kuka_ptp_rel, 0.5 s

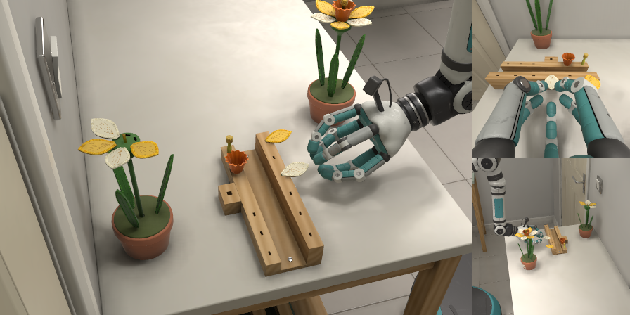R joints 14 67 118 -14 -71 143, 621 -83 64, 91 0 -41, -33 -59 -74, 30, tips 0 -23 147, 22 -7 146, 13 19 147, -13 19 147, -22 -7 146. Torso joints 807. Base. Camera 945 543 704, -20 -71 -68, -96 27 0

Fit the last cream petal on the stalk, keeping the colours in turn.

PTP_REL {A1 -0.87, A2 1.08, A3 -4.13, A4 0.84, A5 2.72, A6 0.75}
GRIP(20.4)
SET_thumb({thumb_x 0.0, thumb_y 5.0, thumb_z 0.4})
SET_index({index_x -4.5, index_y 1.0, index_z 0.0})
SET_middle({middle_x -3.0, middle_y -4.1, middle_z 0.0})
SET_ring({ring_x 3.1, ring_y -3.5, ring_z 0.0})
SET_little({little_x 3.9, little_y 0.9, little_z 0.0})
